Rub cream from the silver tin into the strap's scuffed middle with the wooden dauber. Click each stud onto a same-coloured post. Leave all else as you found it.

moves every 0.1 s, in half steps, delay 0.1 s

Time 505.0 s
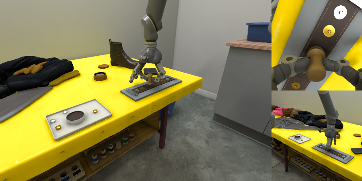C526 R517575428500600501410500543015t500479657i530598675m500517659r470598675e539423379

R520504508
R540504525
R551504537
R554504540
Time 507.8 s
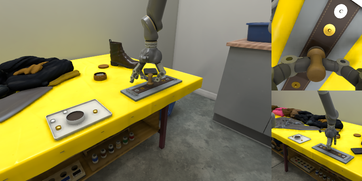C526 R518575428500600501410500543015t500479657i530595676m500517659r470595676e539423379

hold
hold
hold
R494490495
R485478489
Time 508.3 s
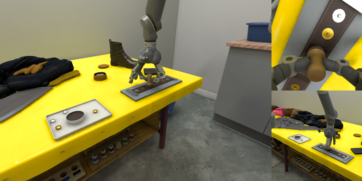C526 R517575427500600501410500543015t500479657i530595676m500517659r470595676e538422378

R462468475
R442466461
R427472449
R421482446
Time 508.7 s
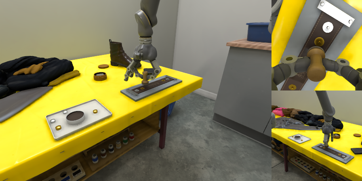C526 R509569422500600500410500543015t500479657i530595676m500517659r470595676e534417372

R420490447
R419494445
R417496444
R417498444
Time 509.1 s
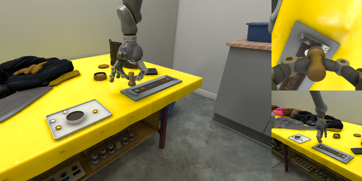C526 R491566409500600500410500543015t500479657i530595676m500517659r470595676e523415363

R419500445
R419502445
R417502447
R419504445
